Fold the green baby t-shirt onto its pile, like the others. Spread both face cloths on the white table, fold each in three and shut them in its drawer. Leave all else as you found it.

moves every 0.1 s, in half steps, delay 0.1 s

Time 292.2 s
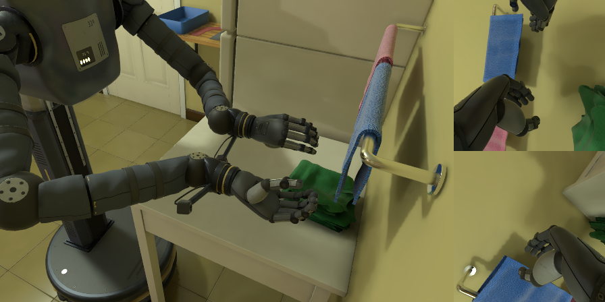C538 R534598343569436466557577471031t515524624i521570626m504570625r487570622l472572609e419598337 L550613397595532502479557580030t514476624i521430625m504430625r487430622l472427609e482614496

L510496497568496468500e509484485
L510494495570496466500e511482485
L508490496570496464500e513480487
L508490496572496464500e513480487
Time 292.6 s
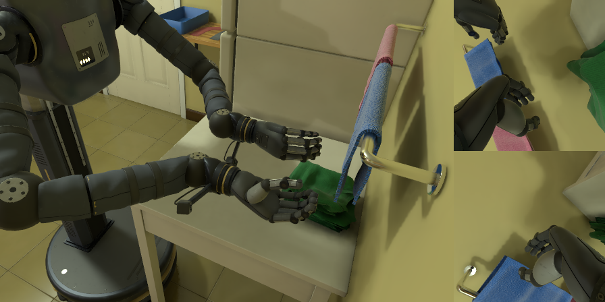C538 R534598343569436466557577471031t515524624i521570626m504570625r487570622l472572609e419598337 L553610397599498516484508598030t514476624i521430625m504430625r487430622l472427609e485609492

L508488494572496464500e511478487
L510484491570496466500e511478487
L508484492568496466500e511478487
L508484492566496466500e509480489
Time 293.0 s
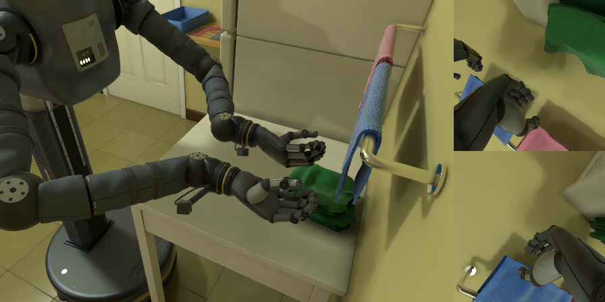C538 R534598343569436466557577471031t515524624i521570626m504570625r487570622l472572609e419598337 L554606395594468510479466592030t514476624i521430625m504430625r487430622l472427609e487606489

L508482492564496467500e507482490
L505484490560496469500e507482490
L505484490555496471500e507480490
L505486490551496473500e508482492
